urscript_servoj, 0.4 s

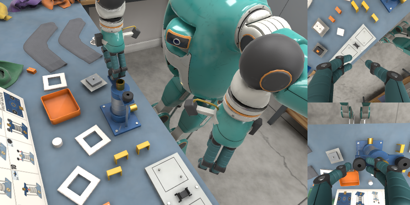R joints 115 33 -78 102 101 -86 -2, 390 45 177, 0 0 -100, -8 100 0, 34, tips 0 -26 145, 12 25 146, -12 25 146. L joints 6 93 36 120 -75 110 -100, 314 425 242, 0 0 -100, -72 -70 0, 30, tips 0 24 145, 12 -24 147, -12 -24 147. Torso joints 448. Base. Camera 560 542 629, -38 -55 -75, -88 45 12
servoj([2.0044, 0.5814, -1.3582, 1.7745, 1.7636, -1.5040, -0.0404]) # right
rq_move(187) # right
set_thumb([0.000, -0.026, 0.145]) # right
set_index([0.012, 0.025, 0.146]) # right
set_middle([-0.012, 0.025, 0.146]) # right
servoj([0.1072, 1.6153, 0.6240, 2.0977, -1.3024, 1.9249, -1.7443]) # left
rq_move(193) # left
set_thumb([0.000, 0.024, 0.145]) # left
set_index([0.012, -0.024, 0.147]) # left
set_middle([-0.012, -0.024, 0.147]) # left
set_torso([0.448])
set_base([0.000, 0.000, 0.0000])

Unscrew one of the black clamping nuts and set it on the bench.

servoj([2.0356, 0.5881, -1.4078, 1.7749, 1.7949, -1.4562, 0.8448]) # right
rq_move(186) # right
set_thumb([0.000, -0.027, 0.146]) # right
set_index([0.012, 0.025, 0.147]) # right
set_middle([-0.012, 0.024, 0.146]) # right
servoj([0.1056, 1.6175, 0.6137, 2.0968, -1.3048, 1.9178, -1.7465]) # left
set_thumb([0.000, 0.025, 0.145]) # left
set_index([0.012, -0.024, 0.146]) # left
set_middle([-0.012, -0.024, 0.146]) # left
set_torso([0.449])
